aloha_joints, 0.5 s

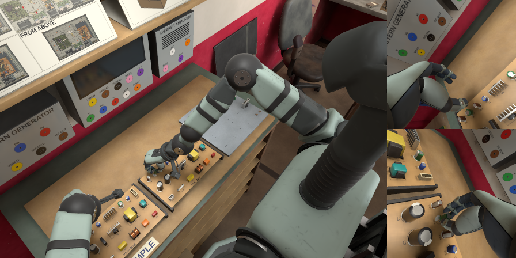R joints 121 -12 30 101 14 17 -11, 501 46 61, 1 1 -100, 87 49 2, 8, tips 13 29 103, 20 50 105, 5 49 104, -8 36 47. L joints 128 61 47 116 51 16 -41, 510 298 154, 0 0 -100, -100 0 0, 44, tips 12 -11 104, 20 -67 105, 5 -67 106, -9 -34 55. Torso joints 709. Base. Camera 93 338 904, 40 -49 -78, -75 -66 3
[2.242, 1.060, 0.822, 2.018, 0.885, 0.286, -0.716, 0.54, 0.012, -0.011, 0.104, 0.020, -0.067, 0.105, 0.005, -0.067, 0.106, -0.009, -0.034, 0.055, 2.117, -0.202, 0.525, 1.767, 0.237, 0.304, -0.192, 0.10, 0.013, 0.029, 0.103, 0.020, 0.050, 0.105, 0.005, 0.049, 0.104, -0.008, 0.036, 0.047, 0.709, 0.000, 0.000, 0.000]

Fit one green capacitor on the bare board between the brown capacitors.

[2.244, 1.060, 0.822, 2.019, 0.888, 0.284, -0.715, 0.55, 0.012, -0.010, 0.104, 0.020, -0.067, 0.105, 0.005, -0.067, 0.106, -0.009, -0.033, 0.055, 2.093, -0.198, 0.534, 1.755, 0.259, 0.315, -0.190, 0.00, 0.014, 0.045, 0.098, 0.018, 0.040, 0.101, 0.005, 0.043, 0.102, -0.008, 0.036, 0.047, 0.708, 0.000, 0.000, 0.000]
